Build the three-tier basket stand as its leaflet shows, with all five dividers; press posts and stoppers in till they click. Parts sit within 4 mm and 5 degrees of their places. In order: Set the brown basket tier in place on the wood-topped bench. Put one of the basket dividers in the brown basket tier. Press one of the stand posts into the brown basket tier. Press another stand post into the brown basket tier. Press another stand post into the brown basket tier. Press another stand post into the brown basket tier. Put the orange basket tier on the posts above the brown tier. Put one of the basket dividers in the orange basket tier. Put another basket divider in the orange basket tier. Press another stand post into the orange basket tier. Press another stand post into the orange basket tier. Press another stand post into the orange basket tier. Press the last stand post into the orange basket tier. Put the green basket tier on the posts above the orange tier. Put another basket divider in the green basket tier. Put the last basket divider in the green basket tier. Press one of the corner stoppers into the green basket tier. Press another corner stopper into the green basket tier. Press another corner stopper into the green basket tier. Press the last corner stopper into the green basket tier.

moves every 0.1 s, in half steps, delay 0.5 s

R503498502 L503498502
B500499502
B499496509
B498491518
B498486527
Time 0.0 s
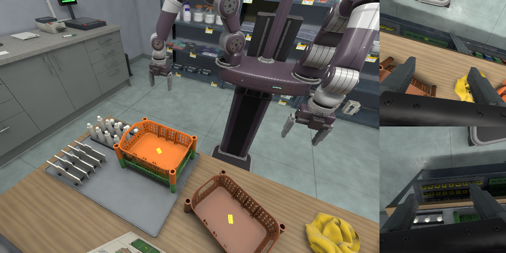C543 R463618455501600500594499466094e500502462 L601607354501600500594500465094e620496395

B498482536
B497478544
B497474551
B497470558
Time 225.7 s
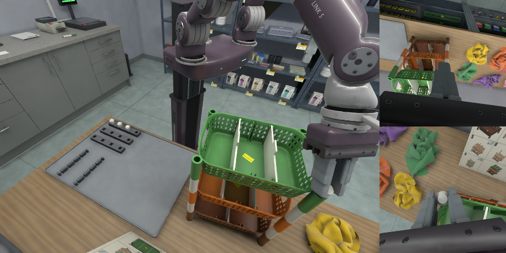C543 R565574287505590456400501491023e532490367 L595550388484593468589500455000e580463463

R498530503
R500532504
R500500500500500500500
R499500502504500500500
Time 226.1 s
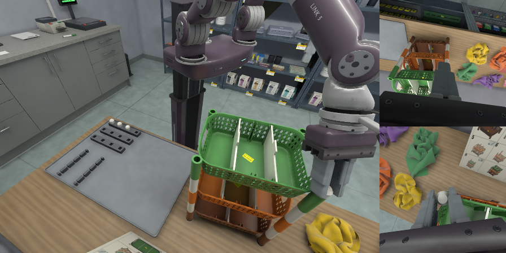C543 R565574287505589455400501490023e532490367 L594550388484593468589500455000e580463463

hold
hold
hold
R501500503500500500500
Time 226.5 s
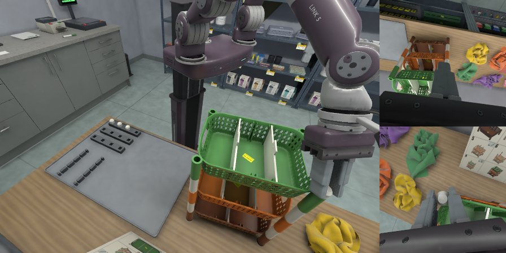C543 R565575287505588454400501490023e532490366 L594550388484593468589500455000e580463463

R501502503502500501518
R500502504
hold
R498498503501500498500
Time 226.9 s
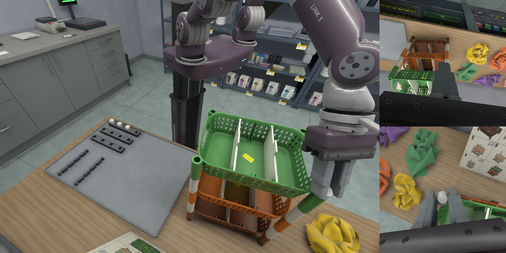C543 R565574287505589455400500490023e532490367 L595550388484593468589500455000e580463463

R498496503
R498486503
R498470503
R491444507500502500500
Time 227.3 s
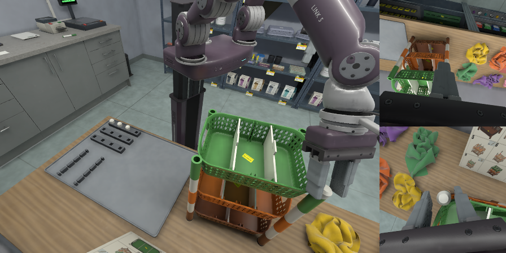C543 R565575287504589455400500490041e532490367 L595550388484593468589500455000e580463463

R478424510500506500500
R443424522500514500500
R407440536502522501500
R383466545502532501500
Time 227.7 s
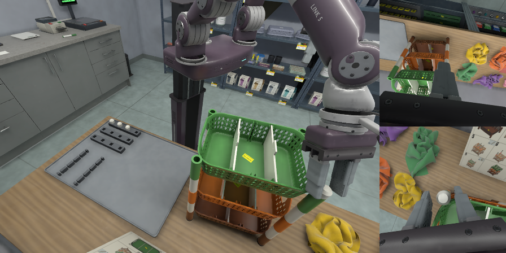C543 R565574287505590456400501490041e532490367 L595550388484593468589500455000e580463463

R376490550502538501500
R376510553503540502500
R379520556503542502500
R382528563503544502500
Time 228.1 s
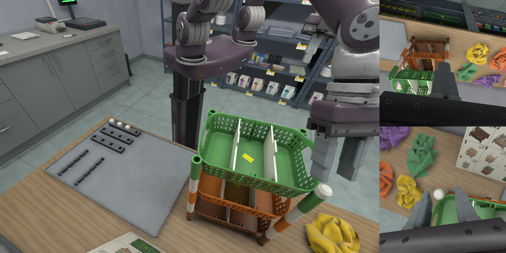C543 R559560289503589455400501495041e527481372 L595550387484593468589501455000e580463463

R383534566503546499500
R385538569503548499500
R387542573503550502500
R394544574503550502500
